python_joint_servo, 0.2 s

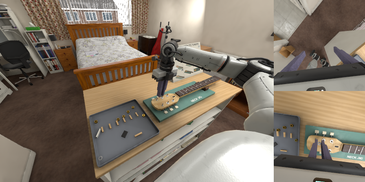R joints 88 72 -80 100 -89 98 33, 437 -407 93, 0 0 -100, -9 -100 0, 15. L joints 121 59 -103 99 -72 101 -92, 439 322 202, 0 0 -100, 74 -68 0, 128. Torso joints 366. Base. Camera 142 -46 467, 66 -42 -62, -54 -84 0
right.servo_j([1.540, 1.254, -1.402, 1.743, -1.554, 1.708, 0.576])
right.gripper.move(0.015)
left.servo_j([2.105, 1.028, -1.791, 1.729, -1.259, 1.769, -1.611])
left.gripper.move(0.128)
torso.move(0.366)
base.move(0.000, 0.000, 0.000)

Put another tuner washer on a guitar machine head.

right.servo_j([1.537, 1.235, -1.402, 1.739, -1.557, 1.706, 0.590])
right.gripper.move(0.012)
